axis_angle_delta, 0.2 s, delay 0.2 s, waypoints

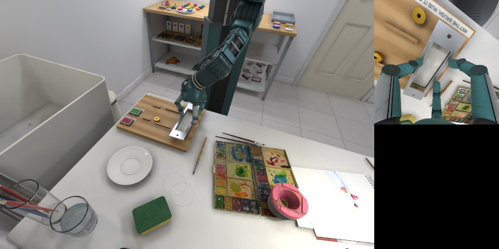R 282 -257 60, 0 0 -100, 53 85 0, 61, tips 0 -42 153, 32 18 152, -33 19 152. Base. Camera 780 -392 539, -67 16 -72, 18 98 5

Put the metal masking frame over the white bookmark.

position: 0.1 0.0 -0.4; rotation: -0.01 -0.25 -0.97 0.4; gripper: 4.6; thumb: 0.0 1.0 -0.2; index: -0.6 -0.4 -0.2; middle: 0.5 -0.3 -0.1
